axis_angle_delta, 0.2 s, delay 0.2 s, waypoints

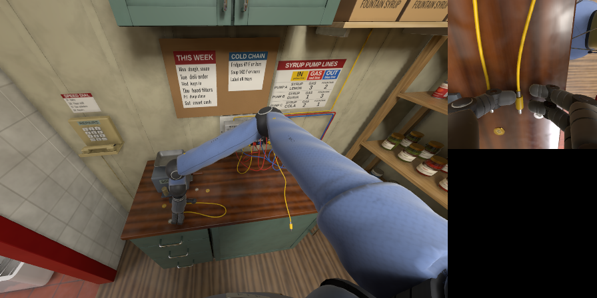R 568 176 907, 2 14 -99, -99 15 0, 21, tips 0 -22 158, 15 21 160, -15 21 160. Base. Camera 142 -14 1736, 75 -10 -65, -13 -99 0

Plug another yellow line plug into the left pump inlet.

position: -0.4 0.1 -0.4; rotation: 0.00 1.00 -0.09 0.1; gripper: 2.1; thumb: 0.0 -0.1 0.0; index: 0.0 0.1 0.0; middle: 0.0 0.0 0.0
